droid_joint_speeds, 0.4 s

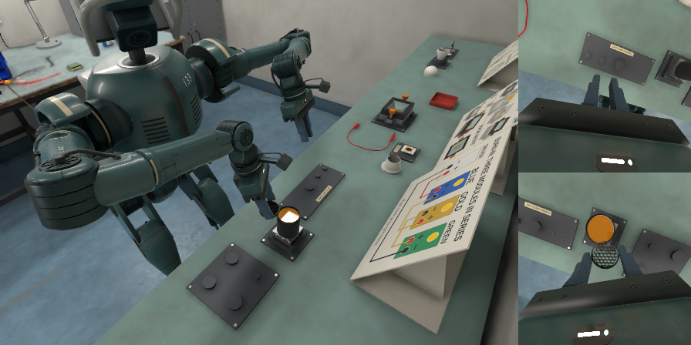R joints 107 21 -103 112 -94 68 60, 418 10 128, 27 18 -95, 55 -84 0, 49. L joints 92 76 -78 141 -98 93 72, 353 272 159, 34 5 -94, 14 -99 0, 18. Torso joints 325. Base. Camera 728 -381 671, -49 57 -66, 77 63 -3

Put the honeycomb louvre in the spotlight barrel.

[-0.04, -0.08, 0.01, -0.17, 0.00, -0.02, -0.09, 0.57, 0.00, 0.00, 0.00, 0.00, 0.00, 0.00, 0.00, 0.83, 0.000, 0.000, 0.000, 0.000]
